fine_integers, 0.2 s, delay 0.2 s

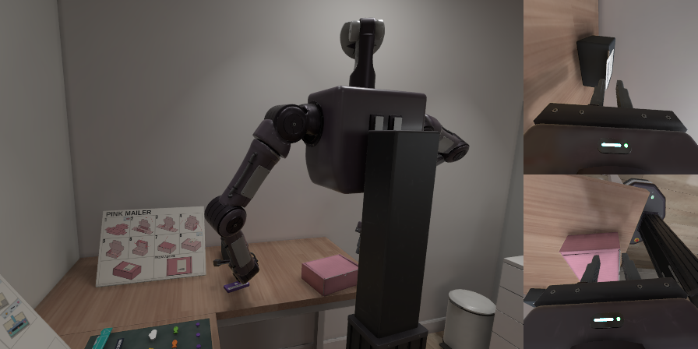R 248 -226 120, -5 33 -94, -99 -16 0, 40. L 499 249 90, 97 -20 -14, 14 -3 99, 20. Base. Camera -604 526 602, 93 -33 -15, -33 -94 2
24808,-22552,12023,-22054,18707,3828,3972,49855,24898,9035,14095,11491,9993,1980,0,0,0

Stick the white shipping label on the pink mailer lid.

24836,-22573,12008,-22053,18708,3837,3972,53246,24124,7843,14101,11494,9993,1384,-10,-2,-1
